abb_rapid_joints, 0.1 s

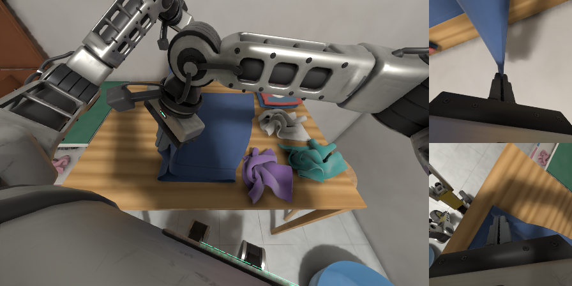R joints 92 -7 -85 97 -84 67 -52, 258 207 166, -17 44 -88, 45 83 33, 2. L joints 70 43 -44 84 36 -78 11, 661 339 262, 78 18 -60, 6 93 36, 3. Torso joints 320. Base. Head 20 52. Camera 111 26 426, 58 21 -79, 34 -94 0
T_ROB_R: MoveAbsJ [91.9,-6.7,-84.8,97.1,-84.0,66.9,-51.7], vmax, fine, tool0;
T_ROB_R: g_MoveTo 1.8;
T_ROB_L: MoveAbsJ [70.5,42.7,-44.0,84.2,35.8,-77.7,10.7], vmax, fine, tool0;
T_ROB_L: g_MoveTo 2.5;
Set_torso [320.3];
Set_base [0.0,0.0,0.0];
Set_head [20.0,52.0];

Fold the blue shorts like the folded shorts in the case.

T_ROB_R: MoveAbsJ [91.8,-7.7,-84.7,96.3,-83.7,67.0,-52.6], vmax, fine, tool0;
T_ROB_R: g_MoveTo 0.0;
T_ROB_L: MoveAbsJ [69.9,44.1,-43.4,85.1,35.9,-78.0,11.0], vmax, fine, tool0;
T_ROB_L: g_MoveTo 4.6;
Set_base [0.0,0.0,-0.2];
Set_head [19.9,52.1];
